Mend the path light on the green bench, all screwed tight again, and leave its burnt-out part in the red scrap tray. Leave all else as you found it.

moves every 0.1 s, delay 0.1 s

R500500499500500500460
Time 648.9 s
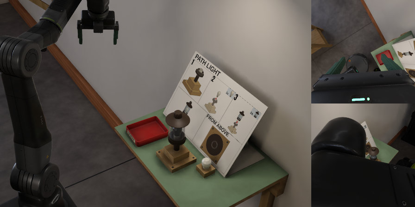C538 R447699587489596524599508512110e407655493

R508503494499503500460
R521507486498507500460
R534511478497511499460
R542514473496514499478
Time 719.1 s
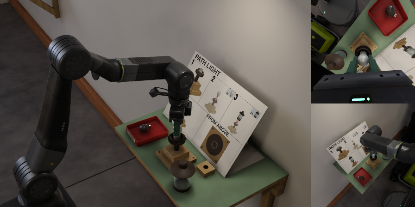C538 R519759535500600499527501596033e439663506

R499500500500553500500
R499500500500553500500
R499500500500554499500
R499500500500554499500
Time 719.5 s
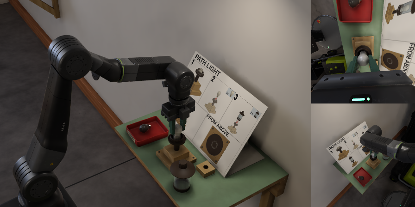C538 R519759535500600500589501546033e439663506

R499500500500554500500
R499500500500554500500
R499500500500553499500
R499500500500552499500
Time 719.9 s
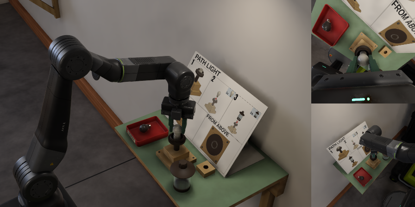C538 R519759535499600499594500466033e439663506

R499500500500536500500
hold
R499500500500502499500
hold
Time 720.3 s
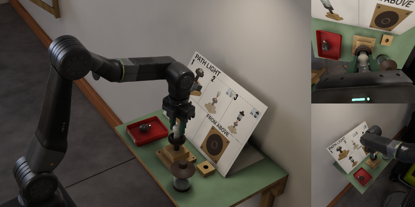C538 R519759535499600500572500431033e439663506

hold
R499500500500500500510
hold
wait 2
R499499499500499499500
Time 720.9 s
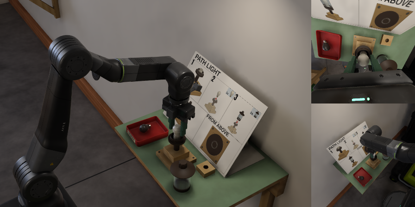C538 R519759535499600500572500431043e439663506

R499499499500484499500
R499499500500465500500
R499499500500455500500
R499499499500453500500
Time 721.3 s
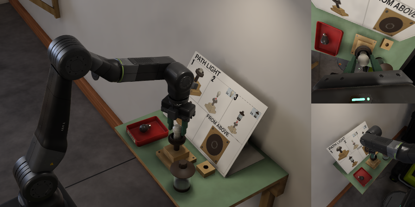C538 R519759535500600500588500452043e439663506

R499499499500452500500
R499500500500452500500
R499500500500453500500
R499499499500453500500
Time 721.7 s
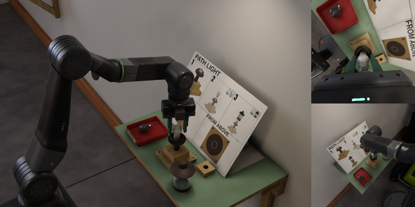C538 R519759535500600500599500514043e439663506

R499499499500453500500
R499499500500454500500
R499500500500469500500
R499500499500488500500
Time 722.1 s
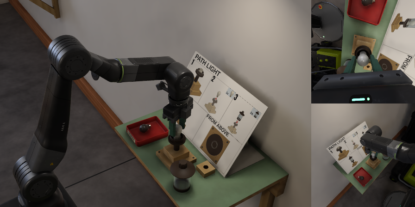C538 R519759535500600500558500581043e439663506

R499499499
hold
R499499500500501500484
hold
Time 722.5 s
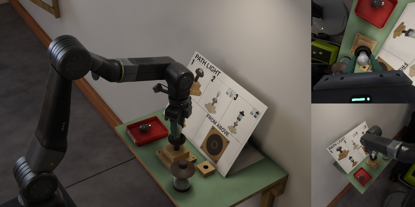C538 R519759535500600500549500587043e439663506

hold
hold
hold
R499500500500514500492
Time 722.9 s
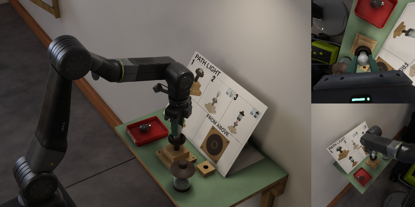C538 R519759535500600500550500587033e439663506

R499500500500531500500
R499500500500539500500
R499500500500540500500
R499500500500541500500
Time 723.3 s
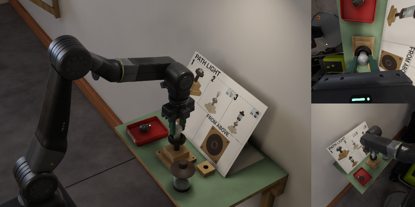C538 R519759535500600500583500555033e439663506

R499500500500541500500
R499500500500538500500
R499500500500536500500
R499500500500535500500
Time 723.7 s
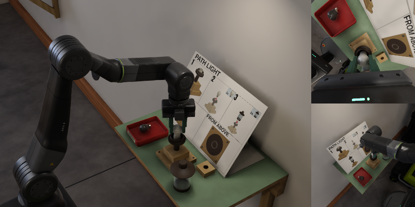C538 R519759535500600500600500499033e439663506

R499500499500535500500
R499500498500525500500
hold
hold
